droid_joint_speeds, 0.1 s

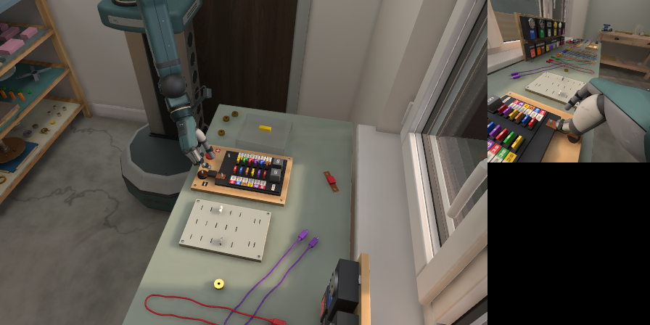R joints -37 58 102 -28 49, 545 406 790, -1 56 -83, 100 0 -1, 14, tips 15 27 125, 15 67 126, 7 43 74. Torso joints 645. Base. Camera 1208 660 1533, -66 -15 -73, -22 98 -1

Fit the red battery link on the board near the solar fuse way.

[-0.04, -0.01, 0.00, 0.01, 0.03, 0.83, -0.001, -0.028, 0.000, 0.001, 0.031, 0.003, 0.000, 0.000, 0.000, 0.000, 0.000, 0.000, 0.00]
